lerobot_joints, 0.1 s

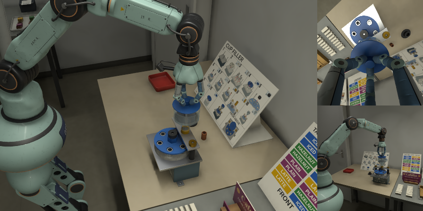R joints 29 34 68 3 73 -57, 524 -283 1107, 0 0 -100, 89 46 0, 15, tips 0 -16 146, 13 7 146, -13 8 146. Torso joints 307. Base. Camera 213 -1031 1727, 22 75 -62, 96 -29 -2
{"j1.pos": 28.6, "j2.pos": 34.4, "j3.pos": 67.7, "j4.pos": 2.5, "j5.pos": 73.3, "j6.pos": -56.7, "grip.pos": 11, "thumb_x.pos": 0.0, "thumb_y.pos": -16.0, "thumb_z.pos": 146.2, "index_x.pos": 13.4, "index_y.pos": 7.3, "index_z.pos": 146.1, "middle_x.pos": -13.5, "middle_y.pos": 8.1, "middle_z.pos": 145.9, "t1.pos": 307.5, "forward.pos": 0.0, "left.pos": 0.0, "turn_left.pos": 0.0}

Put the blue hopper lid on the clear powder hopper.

{"j1.pos": 28.6, "j2.pos": 34.2, "j3.pos": 67.8, "j4.pos": 2.5, "j5.pos": 73.2, "j6.pos": -56.6, "grip.pos": 1, "thumb_x.pos": 0.0, "thumb_y.pos": -3.0, "thumb_z.pos": 139.7, "index_x.pos": -3.0, "index_y.pos": -3.2, "index_z.pos": 136.1, "middle_x.pos": 2.9, "middle_y.pos": -1.2, "middle_z.pos": 136.5, "t1.pos": 307.5, "forward.pos": -0.1, "left.pos": 0.0, "turn_left.pos": 0.0}
